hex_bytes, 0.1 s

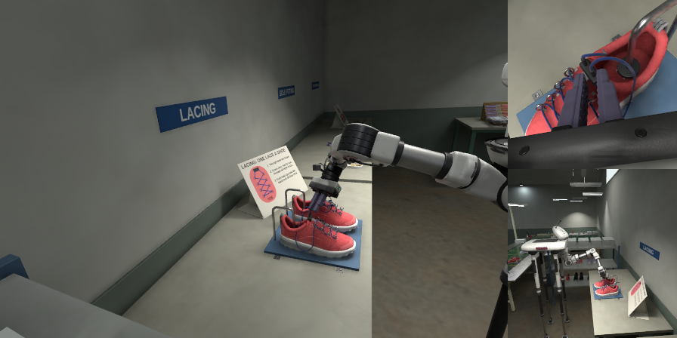R 189 471 882, -57 65 -50, -65 0 76, 12. Base. Camera 639, -3 32 95, 100 9 0

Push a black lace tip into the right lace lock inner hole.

82D7FA7667F67E77F4E4E800800800
